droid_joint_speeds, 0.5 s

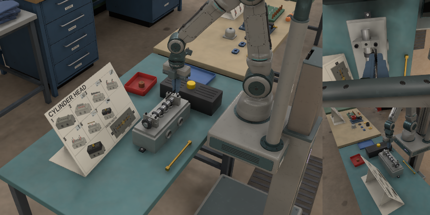R joints -13 6 7 133 -1 41 -69, 386 122 193, 0 0 -100, -100 0 0, 4. Torso joints 553. Camera -289 1296 1144, 43 -66 -61, -84 -54 0

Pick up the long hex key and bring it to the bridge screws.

[0.02, 0.01, -0.03, 0.04, 0.00, -0.05, 0.07, 1.00, 0.000]
